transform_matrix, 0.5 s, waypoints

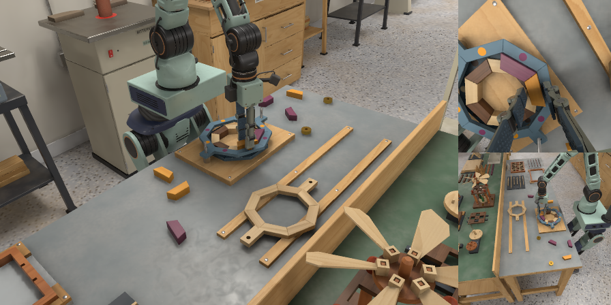R 385 -59 74, 0 -1 -100, 93 -36 0, 34. Base. Camera 1014 -745 662, -59 58 -56, 73 69 -5
matrix: 0.362 0.932 -0.005 0.385 0.932 -0.362 -0.007 -0.059 -0.009 -0.002 -1.000 0.074; gripper: 0.034
base: 0.000 0.000 0.000

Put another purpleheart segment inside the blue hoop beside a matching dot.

matrix: 0.607 0.795 -0.012 0.404 0.795 -0.607 -0.006 -0.134 -0.012 -0.006 -1.000 0.121; gripper: 0.038
